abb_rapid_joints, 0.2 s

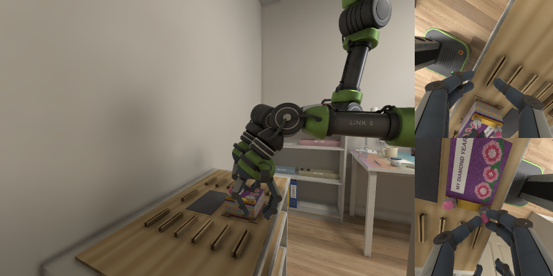R joints -49 8 89 -15 -65 -150, 416 135 121, -9 0 -100, -92 -38 8, 5, tips 0 -12 144, 12 12 146, -12 9 146. L joints 7 -26 120 -12 -56 -160, 359 275 116, 0 0 -100, 92 39 0, 34, tips 0 26 146, 12 -25 147, -12 -25 147. Torso joints 764. Base. Camera 242 731 357, 48 -87 -11, -88 -48 -3
T_ROB_R: MoveAbsJ [-48.6,8.5,89.3,-14.8,-65.3,-150.5], vmax, fine, tool0;
T_ROB_R: g_MoveTo 5.0;
T_ROB_R: Set_thumb [0.0,-11.5,144.0];
T_ROB_R: Set_index [11.5,11.9,145.7];
T_ROB_R: Set_middle [-11.5,9.3,145.9];
T_ROB_L: MoveAbsJ [7.0,-25.9,120.3,-12.2,-56.1,-160.5], vmax, fine, tool0;
T_ROB_L: g_MoveTo 33.8;
T_ROB_L: Set_thumb [0.0,26.0,145.6];
T_ROB_L: Set_index [11.5,-25.0,146.7];
T_ROB_L: Set_middle [-11.5,-24.7,146.8];
Set_torso [764.0];
Set_base [0.0,0.0,0.0];

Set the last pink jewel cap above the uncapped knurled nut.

T_ROB_R: MoveAbsJ [-48.3,8.7,88.4,-14.3,-64.9,-150.6], vmax, fine, tool0;
T_ROB_R: g_MoveTo 0.0;
T_ROB_R: Set_thumb [0.0,-6.5,142.0];
T_ROB_R: Set_index [11.5,6.7,143.8];
T_ROB_R: Set_middle [-11.5,6.0,144.6];
T_ROB_L: g_MoveTo 33.9;
T_ROB_L: Set_thumb [0.0,26.1,145.5];
T_ROB_L: Set_index [11.5,-24.7,146.6];
T_ROB_L: Set_middle [-11.5,-24.8,146.8];
Set_base [0.0,-0.1,0.0];
